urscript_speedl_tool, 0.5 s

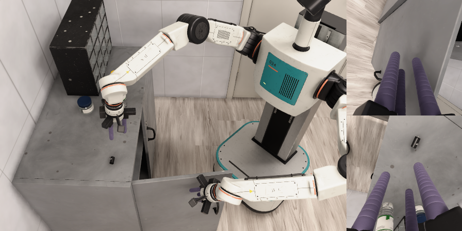R -238 985 751, -11 99 -3, -35 -7 -93, 53. L 81 1173 564, -47 82 33, -53 -56 63, 29. Camera 1930, 0 76 65, 100 1 0

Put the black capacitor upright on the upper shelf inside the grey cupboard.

speedl(in_tool([0.028, 0.095, 0.106, -0.03, 0.00, -0.57]), a=5) # right
rq_move(149) # right
speedl(in_tool([0.000, -0.001, 0.000, 0.00, 0.00, 0.00]), a=5) # left
rq_move(191) # left
